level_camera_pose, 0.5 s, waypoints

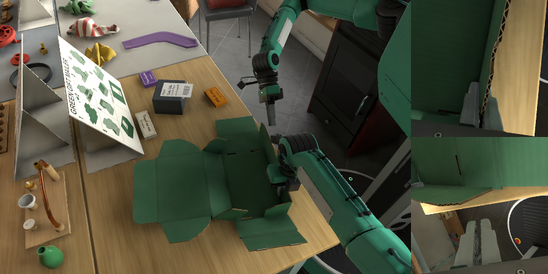R 207 746 681, 10 67 -73, -8 74 67, 5. L 203 768 425, -1 100 0, 99 1 13, 3. Base. Camera 798, -2 77 64, 100 3 0
R552686420510567427492574567005 L551692356499600500599501513003 B500500500

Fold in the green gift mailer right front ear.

R537687411510567427492574567008 L551692356499600500599500513000
